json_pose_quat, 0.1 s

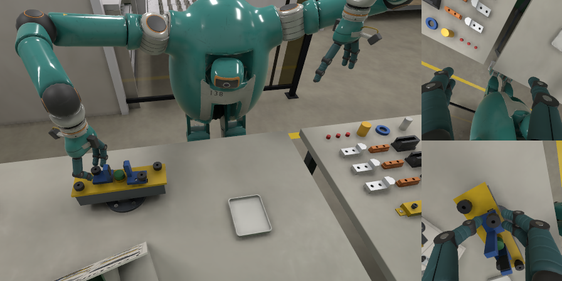R 398 -445 967, -1 0 -100, -91 41 1, 32, tips 0 -25 145, 12 24 146, -12 25 147. L 300 270 1152, 1 0 -100, 42 -91 1, 126, tips 0 75 145, 12 -74 147, -12 -74 147. Base. Camera 918 -227 1548, -70 15 -70, 19 98 2
{"right": {"position": [0.398, -0.445, 0.967], "rotation": [0.003, 0.543, -0.840, -0.003], "gripper": 0.032, "thumb": [0.000, -0.025, 0.145], "index": [0.012, 0.024, 0.146], "middle": [-0.012, 0.025, 0.147]}, "left": {"position": [0.300, 0.270, 1.152], "rotation": [0.002, 0.977, 0.215, 0.005], "gripper": 0.126, "thumb": [0.000, 0.075, 0.145], "index": [0.012, -0.074, 0.147], "middle": [-0.012, -0.074, 0.147]}, "base": [0.000, 0.000, 0.000]}

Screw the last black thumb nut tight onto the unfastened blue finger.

{"right": {"position": [0.398, -0.444, 0.967], "rotation": [0.004, 0.712, -0.702, -0.002], "gripper": 0.033, "thumb": [0.000, -0.026, 0.145], "index": [0.012, 0.025, 0.147], "middle": [-0.012, 0.025, 0.146]}}
